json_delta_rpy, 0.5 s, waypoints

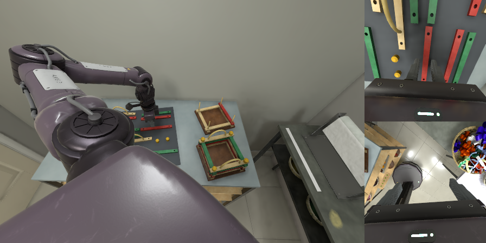R 378 -341 416, 0 0 -100, 0 -100 0, 110. L 283 536 69, 0 0 -100, 53 85 0, 26. Base. Head 50 52. Camera 96 64 696, 40 47 -79, 77 -64 0

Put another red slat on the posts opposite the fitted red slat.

{"right": {"position": {"x": 1.9, "y": -0.9, "z": -1.0}, "rotation": {"roll": 0.2, "pitch": 0.2, "yaw": 0.0}}, "left": {"position": {"x": 1.3, "y": -0.6, "z": 0.0}, "rotation": {"roll": 0.2, "pitch": 0.2, "yaw": 0.0}}, "base": {"forward": 1.4, "left": -1.3, "turn_left": 0.0}, "head": {"pan": -0.1, "tilt": 0.0}}
